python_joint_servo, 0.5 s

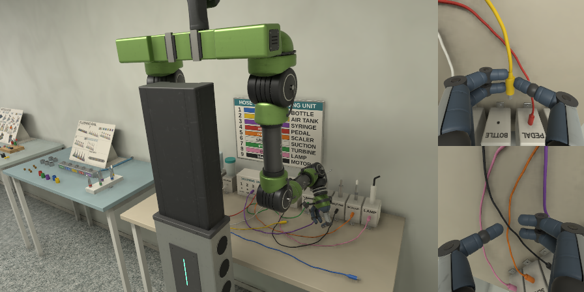R joints 5 -6 94 -33 -111 -59, 372 -303 60, -1 0 -100, 67 74 0, 21, tips 0 -20 129, 12 18 131, -12 19 130. L joints 19 -7 97 -38 -75 -107, 396 402 69, -1 1 -100, 6 100 1, 7, tips 0 12 128, 12 -12 131, -12 -13 131. Torso joints 828. Base. Camera -793 -622 866, 77 54 -33, 55 -83 -8
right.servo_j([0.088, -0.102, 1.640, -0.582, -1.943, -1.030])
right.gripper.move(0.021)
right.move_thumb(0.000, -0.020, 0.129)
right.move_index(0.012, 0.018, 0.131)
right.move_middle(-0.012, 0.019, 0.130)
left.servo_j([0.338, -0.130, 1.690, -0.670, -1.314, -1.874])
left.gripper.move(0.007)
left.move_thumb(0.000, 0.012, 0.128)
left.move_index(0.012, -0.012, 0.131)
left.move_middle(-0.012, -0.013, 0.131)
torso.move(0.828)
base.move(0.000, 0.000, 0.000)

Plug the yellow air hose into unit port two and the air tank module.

right.servo_j([0.086, -0.103, 1.641, -0.582, -1.944, -1.030])
left.servo_j([0.270, -0.159, 1.718, -0.681, -1.357, -1.820])
left.gripper.move(0.000)
left.move_thumb(0.000, 0.007, 0.126)
left.move_index(0.012, -0.007, 0.128)
left.move_middle(-0.012, -0.008, 0.128)
base.move(0.004, 0.022, 0.000)
